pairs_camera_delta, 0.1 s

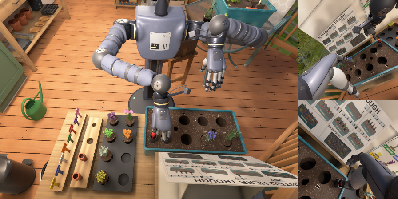R 61 137 674, -5 58 82, 10 82 -57, 52, tips 15 14 125, 24 80 126, 7 80 126, -10 40 66, -21 40 59. L 254 -94 699, -4 57 82, -5 -82 57, 96, tips 15 12 123, 21 -106 124, 4 -106 125, -13 -107 122, -28 -104 102. Base. Camera 1699, 4 -57 -82

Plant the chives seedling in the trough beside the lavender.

R: position x=-9 y=-11 z=-2 rotation rx=+0.0 ry=+0.2 rz=+0.2 grip=+1 thumb thumb_x=+0 thumb_y=+0 thumb_z=+0 middle middle_x=+0 middle_y=+0 middle_z=+0 ring ring_x=+0 ring_y=+0 ring_z=-1 little little_x=+0 little_y=+0 little_z=+0 | L: position x=+0 y=+0 z=+0 | base forward=+0 left=+0 turn_left=+0.0
